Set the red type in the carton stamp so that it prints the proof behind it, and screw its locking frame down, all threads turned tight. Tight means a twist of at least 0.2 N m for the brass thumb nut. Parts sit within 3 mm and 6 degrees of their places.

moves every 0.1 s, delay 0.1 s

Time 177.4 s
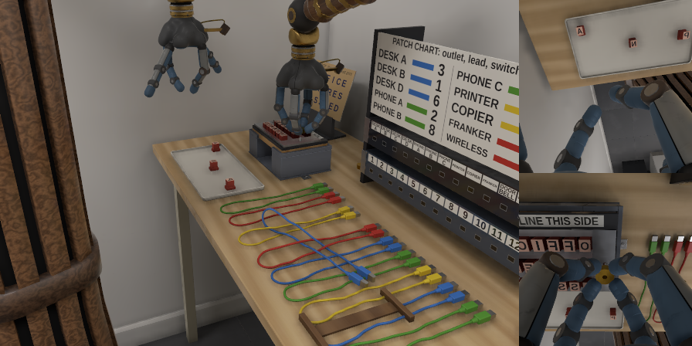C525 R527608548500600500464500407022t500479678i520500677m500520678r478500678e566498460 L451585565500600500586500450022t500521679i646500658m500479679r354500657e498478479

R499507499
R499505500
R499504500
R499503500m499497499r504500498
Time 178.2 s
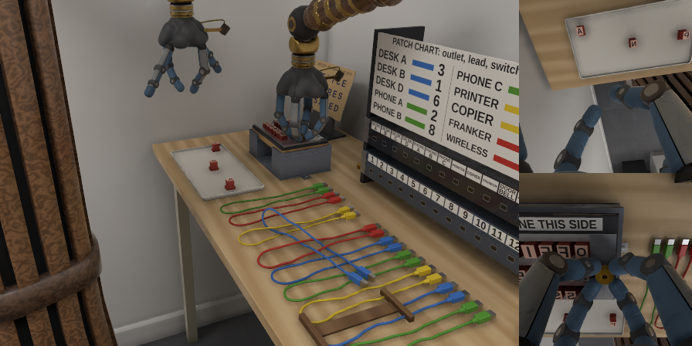C525 R527612548500600500464500407023t500478678i520499678m500520678r478499678e565501460 L451585565500600500586500450022t500521679i646500658m500479679r354500657e498478479

Ri497500499r503501499
hold
Rt500501499i498500499r502500499
R499499499t500501500i499500500m500499500r501500500
Rt500499500i501500500m500501500r499500500
R499497500t500499500m500502500r499500500
R499495500499500500500t500501500m500500499r500500499
R499490501497500501500t500501500i499500500m500499500
R499488501496497502500t500501501i499501501m500499501r501501501
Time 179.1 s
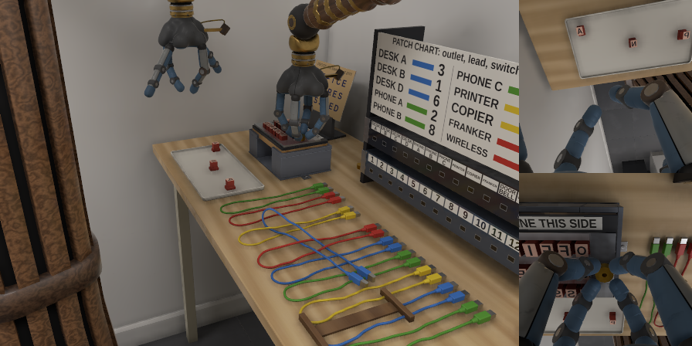C525 R527611548500600499464499407024t500478678i521499678m500521678r478499678e565500460 L451585565500600500586500450022t500521679i646500658m500479679r354500657e498478479

R498493501497483501500t500503501i498501501m500498501r502501501e497492510
R497500500499468500500r503501501e497492511
R498503500500461500500t500502499i497500499m500497499r502500499
R499503500500462500500t500503498i494500498m500494498r505500498
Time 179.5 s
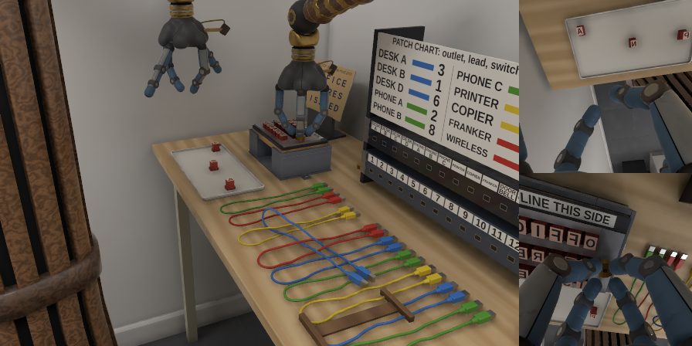C525 R527609548500600495497495400019t500481679i519500679m500519679r480500679e564497463 L451585565500600500586500450022t500521679i646500658m500479679r354500657e498478479

R499501500500476500500t500505500i496500500m500496500r504500500
Rt500503501i497500501m500497501
Rt500503501i497500501m500497501r503500501
Rt500504500i497500500m500496500r504500500
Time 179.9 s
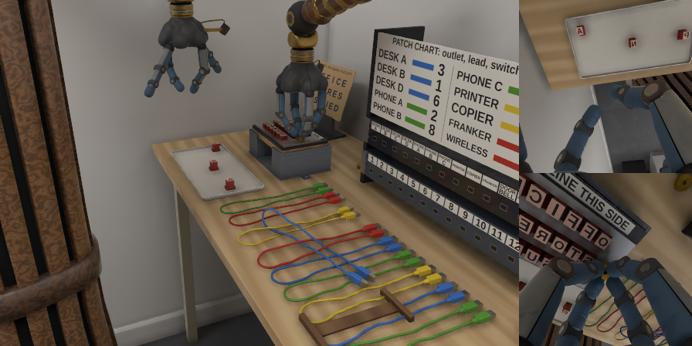C525 R527610549501600496525496403010t500485679i515500679m500515679r484500679e564496465 L451585565500600500586500450022t500521679i646500658m500479679r354500657e498478479

Rt500502500i499500500m500499500r502500500
R498501499t500503498i495500497m500495497r504500498
Ri494500497r504500497
hold
Rm500495497
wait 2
R498502499500521500500e498505501
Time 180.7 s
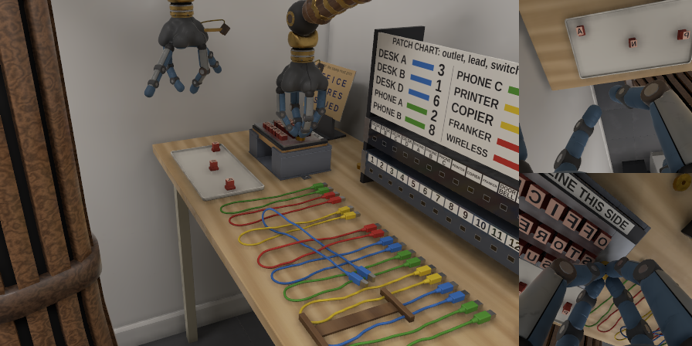C525 R527610548501600496525496403007t500487678i514500679m500514679r485500678e564496465 L451585565500600500586500450022t500521679i646500658m500479679r354500657e498478479

R498503499500543500500
R499503499500550500500e499514494
R499503499499550500500
R499503499499550500500e499514492
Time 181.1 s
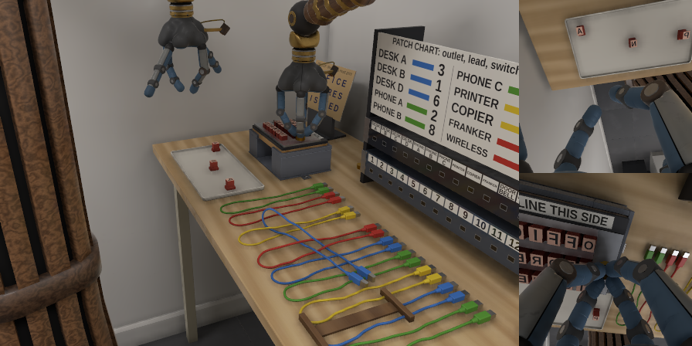C525 R527610548499600496476496403007t500487678i514499679m500514679r485500678e564498463 L451585565500600500586500450022t500521679i646500658m500479679r354500657e498478479

R499503499500550500500
R499503499500550500500
R499503499500550500500e499515491
R499503499500550500500
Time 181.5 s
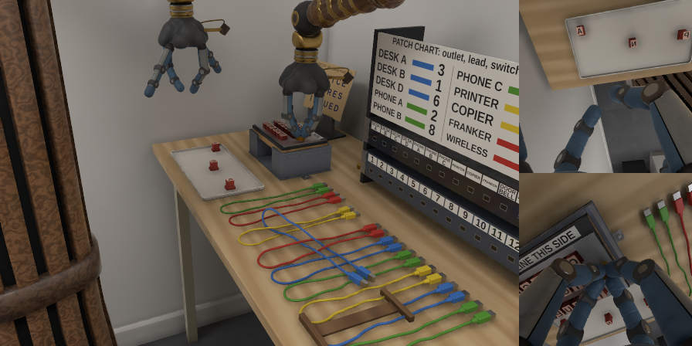C525 R527610548496600497417495445007t500487678i513499679m500514679r485500678e564504459 L451585565500600500586500450022t500521679i646500658m500479679r354500657e498478479

R499503499500549500500
R499503499500548500500e497516491
R499503499500548500500
R499503499500548500500
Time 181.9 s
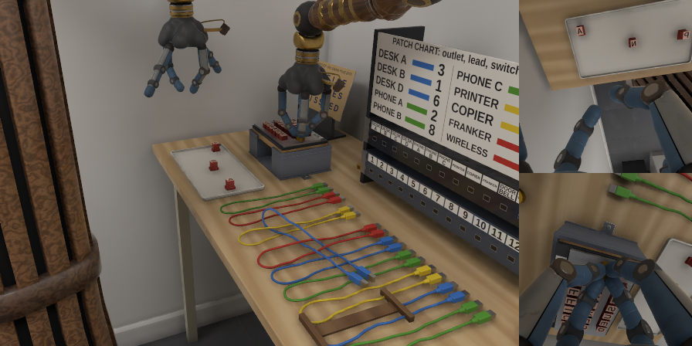C525 R527610548495600500401495514007t500488678i513499679m500514679r484501678e564510454 L451585565500600500586500450022t500521679i646500658m500479679r354500657e498478479

R499503499500548500500e495518493
R499503500500548500500
R499503499500549499500
R499503499499549499500e490521495
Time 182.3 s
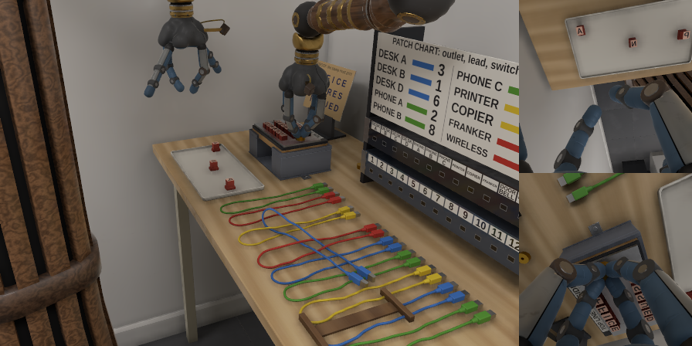C525 R527610548497600504442495581007t500488678i513499679m500514679r484501678e562519449 L451585565500600500586500450022t500521679i646500658m500479679r354500657e498478479

R499503499499550500500
R499503499500550500500e489521495
R499503499500550499500
R499503499500551499500i495501497
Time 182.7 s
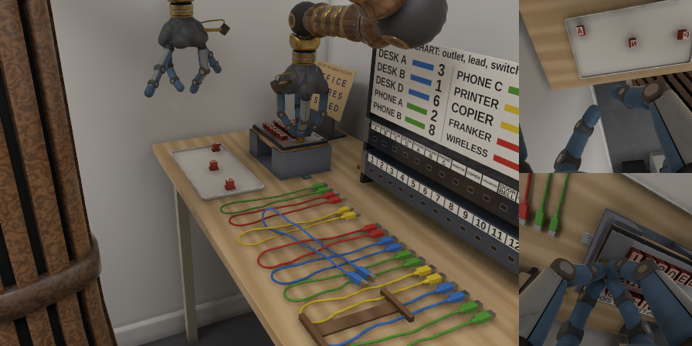C525 R527610548500600504512496599007t500488678i513499679m500514679r484501678e557528447 L451585565500600500586500450022t500521679i646500658m500479679r354500657e498478479

R499503499500552500500e484523499
R499503499500552500500
R499503499499552500500e481522501
R499503499499553499500
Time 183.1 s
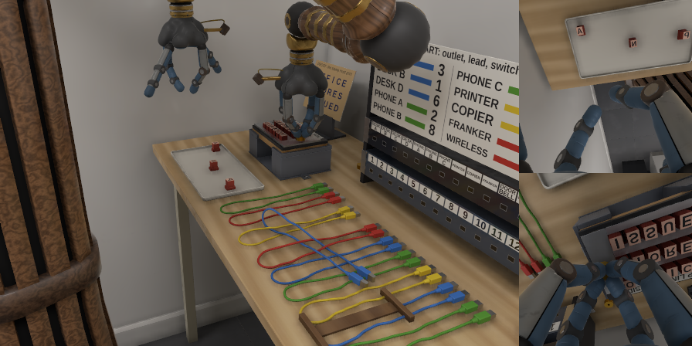C525 R527610548503600503571496570007t500488678i514499679m500514679r485501678e552535446 L451585565500600500586500450022t500521679i646500658m500479679r354500657e498478479

R499503499499554499500e478521503
R499503499500554499500
R499503499500554499500e478519503
R499503499500555500500
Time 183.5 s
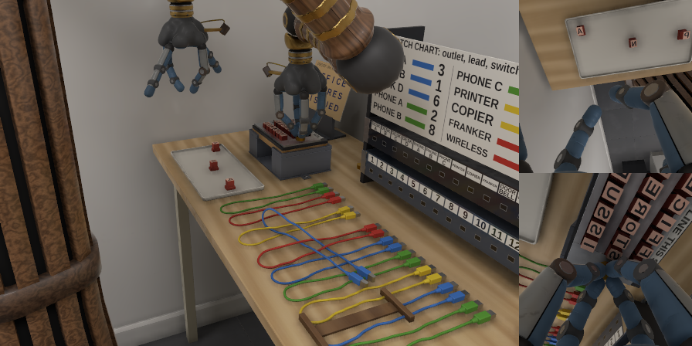C525 R527610549504600500600496498007t500488678i514499678m500514679r485501678e543545446 L451585565500600500586500450022t500521679i646500658m500479679r354500657e498478479

R499503499500556500500e477517505
R498503499499542499500
R498503499499520499500
hold
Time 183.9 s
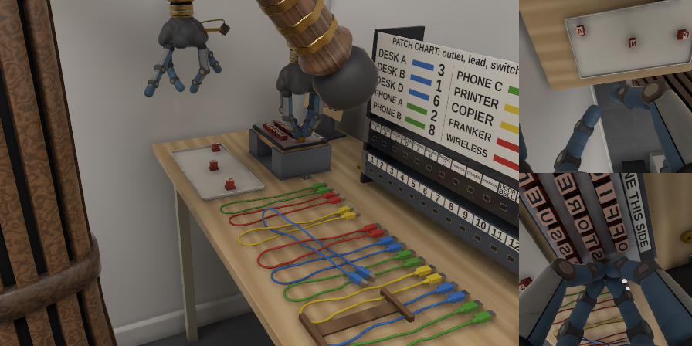C525 R527610549503600497572496431007t500488678i514499678m500514679r485501678e534551448 L451585565500600500586500450022t500521679i646500658m500479679r354500657e498478479

hold
R498501498
R498499498500496500500t500499500i498501499m500498499r502499499
R498496498500477500500t500496501i502501500m500502500r499499500e512491500
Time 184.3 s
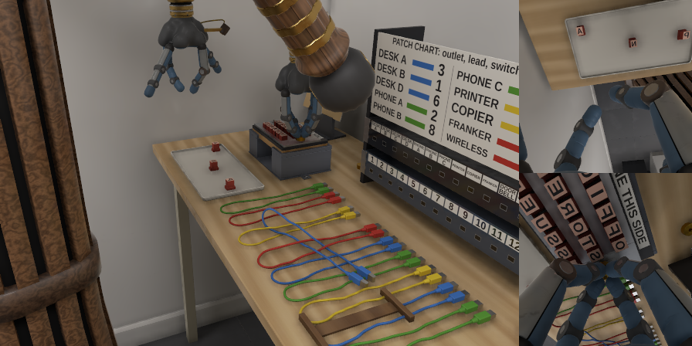C525 R527610548503600497569496428007t500487678i514499678m500514679r485500678e534552447 L451585565500600500586500450022t500521679i646500658m500479679r354500657e498478479

R498494499500457500500t500494501i505501500m500505500r497500500e521483500
R499495499500448500500m500505500r496500501e523480500
R499498499499446500500e523480500
R500499499500446500500
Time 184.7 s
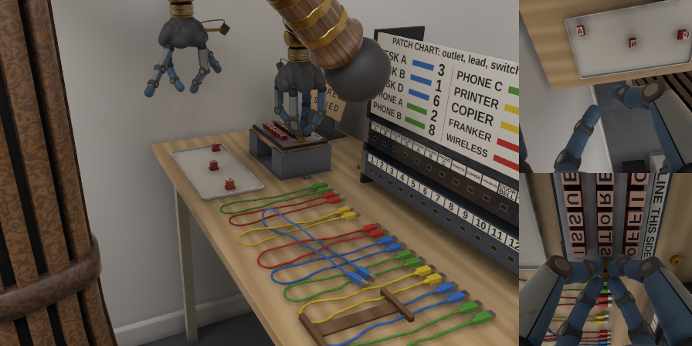C525 R527609548505600499596495474016t500482679i517500678m500517678r483500678e541546447 L451585565500600500586500450022t500521679i646500658m500479679r354500657e498478479

R499499500500448501500e521479499
R499499500500449501500
R499499500500448500500e519477502
R499499499500449500500
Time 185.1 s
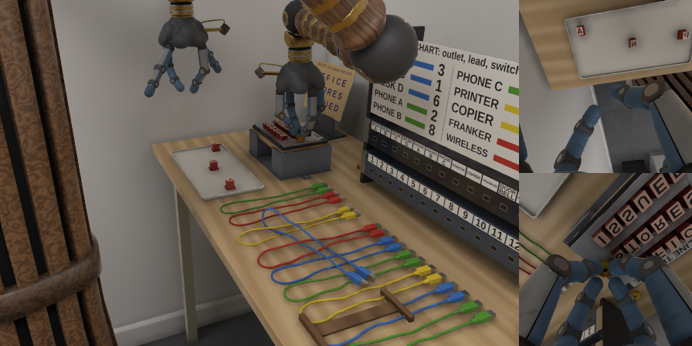C525 R527609548504600502586495551018t500481679i519500679m500519679r482500679e550538446 L451585565500600500586500450022t500521679i646500658m500479679r354500657e498478479

R500499499499450501500e516477503
R499500499499451501500
R499499500500451500500e513478505
R499499500500451500500
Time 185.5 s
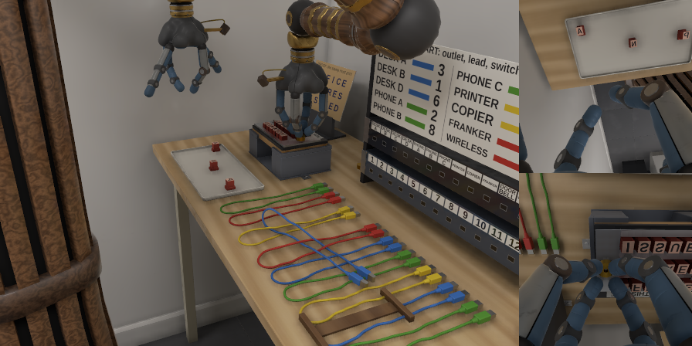C525 R527609548501600504526496596018t500481679i519500679m500519679r482500679e557528446 L451585565500600500586500450022t500521679i646500658m500479679r354500657e498478479

R500498500500452500500
R499499500500453501500e508480508
R499499500500453501500
R499499501500453500500
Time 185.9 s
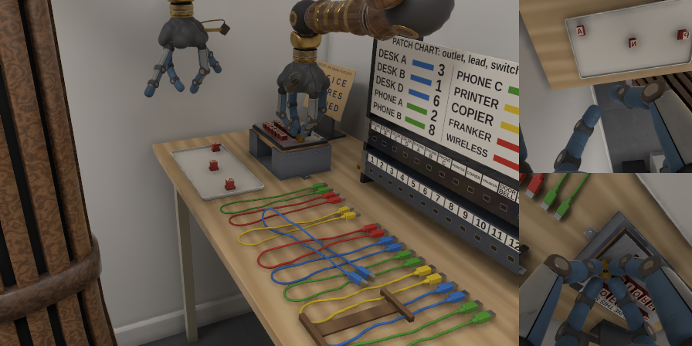C525 R527609548497600504447496585018t500481679i519500679m500519679r482500679e563517449 L451585565500600500586500450022t500521679i646500658m500479679r354500657e498478479

R499499500500452500500e504482511
R499499500500452500500
R499499500500453500500
R498499500500453500500e501486512
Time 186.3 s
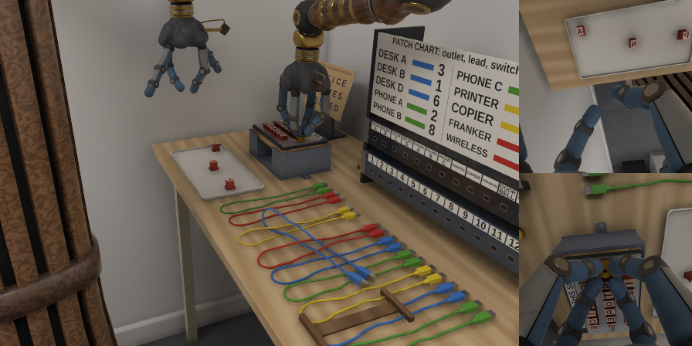C525 R527609548496600501407496537018t500481679i519500679m500519679r482500679e564511452 L451585565500600500586500450022t500521679i646500658m500479679r354500657e498478479

R499499500500453500500
R499499501500453500500e500486512
R499500500500453500500
R499500500500452500500
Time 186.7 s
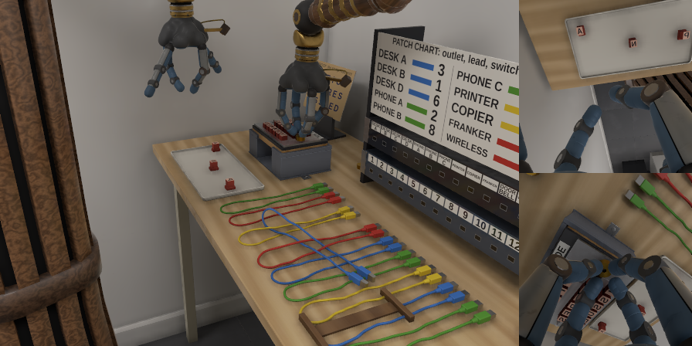C525 R527609548496600498406495466018t500481679i519500679m500519679r482500679e565505457 L451585565500600500586500450022t500521679i646500658m500479679r354500657e498478479

R498502500500451500500e497490513
R498503500500451500500
R498502500500451500500e497490511
R499501500500462500500t500505500i496500500m500495500r505500500
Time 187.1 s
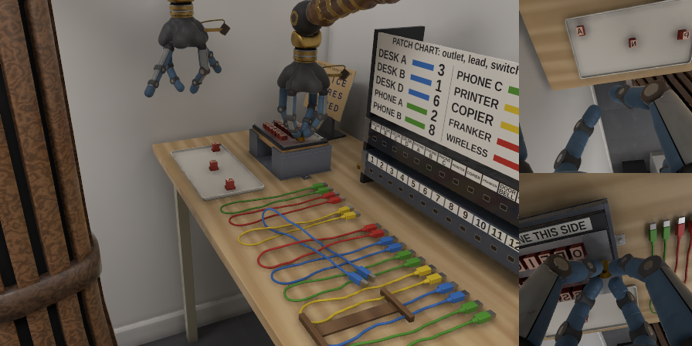C525 R527610548498600496453495412018t500481679i519500679m500519679r482500679e564500461 L451585565500600500586500450022t500521679i646500658m500479679r354500657e498478479

R499500500500481500500
Rt500505500i495500500m500495500r503500500
Rt500502500i497500500
Rt500504497i495500497m500495497r507500496
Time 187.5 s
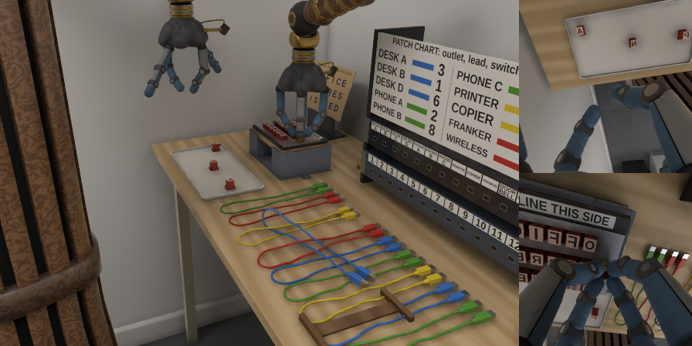C525 R527610549499600495487495401010t500485679i516500679m500515679r484500680e564498464 L451585565500600500586500450022t500521679i646500658m500479679r354500657e498478479

Rt500505497i494500497m500494497r509500496
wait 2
R499502499500522500500
R499503499500543500500e499512495
R499504498500550500500
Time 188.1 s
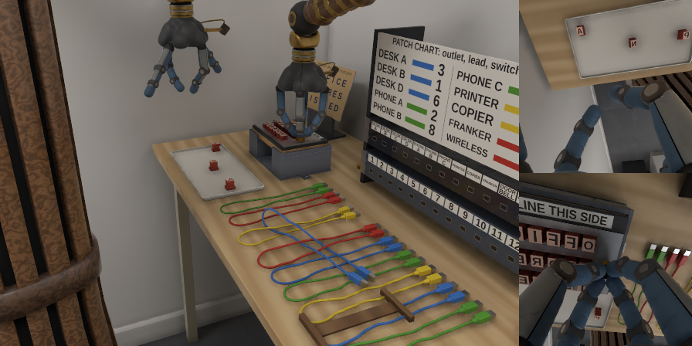C525 R527610548499600495475495403007t500487678i515500679m501514679r486500679e564499463 L451585565500600500586500450022t500521679i646500658m500479679r354500657e498478479

R499504498500551500500
R499504498499551500500e499516491
R499504498499550500500e499513492
R499504498499549500500
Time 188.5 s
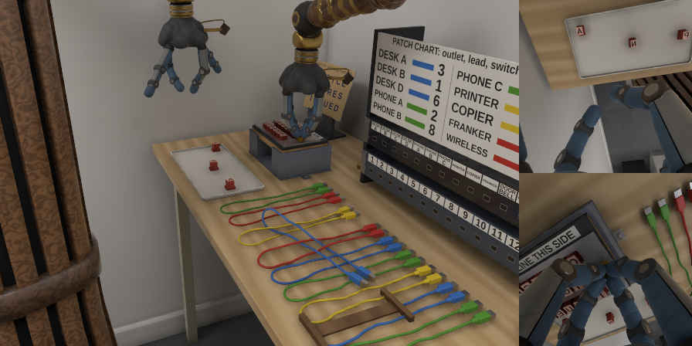C525 R527610548496600498416495446007t500487678i515499679m501514679r486500679e564504458 L451585565500600500586500450022t500521679i646500658m500479679r354500657e498478479

R499504498500549500500
R499504498500549499500e497517491
R498504498499549500500e496516493
R498504498499549500500
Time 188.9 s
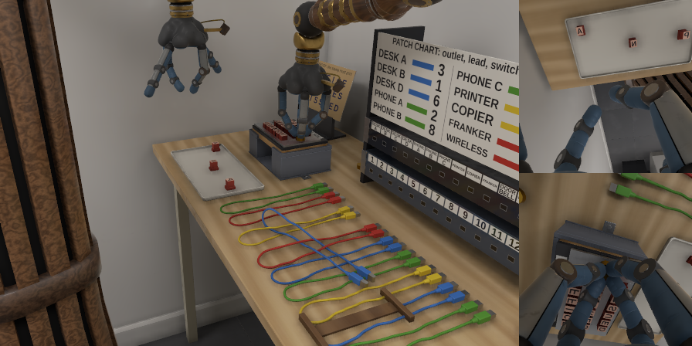C525 R527610548496600501401496515007t500488678i515499679m501514679r486501679e564510454 L451585565500600500586500450022t500521679i646500658m500479679r354500657e498478479

R498504498499549500500
R498504498499549500500e493520492
R498504498500548500500e492519494
R498504498500548500500e491521494
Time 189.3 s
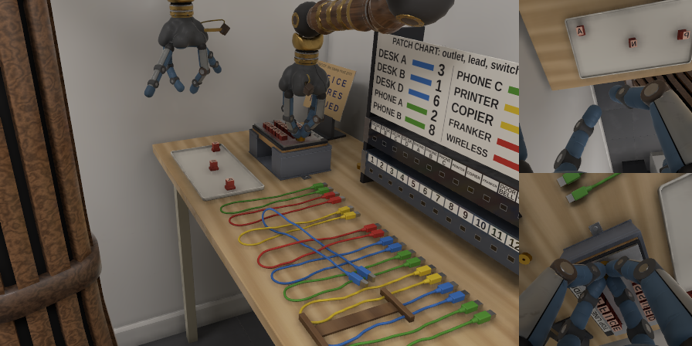C525 R527610548497600504436495577006t500488678i514499679m502514679r486502679e563517450 L451585565500600500586500450022t500521679i646500658m500479679r354500657e498478479

R498504499499549500500e489522495
R498504499499550500500e487523496
R498504499499551500500e485524496
R498504499500551500500e484524497
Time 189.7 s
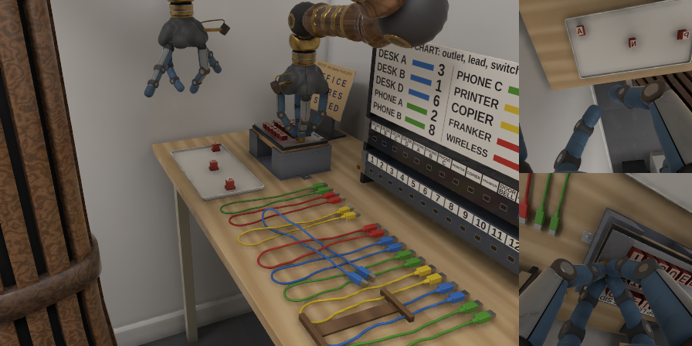C525 R527610548500600505503495600006t500488678i515499679m502514679r486502679e559525447 L451585565500600500586500450022t500521679i646500658m500479679r354500657e498478479

R498504499500551500500e484523498
R498504499500552500500e482524499
R498504499500553500500e480524500
R498504499500554500500e479523501
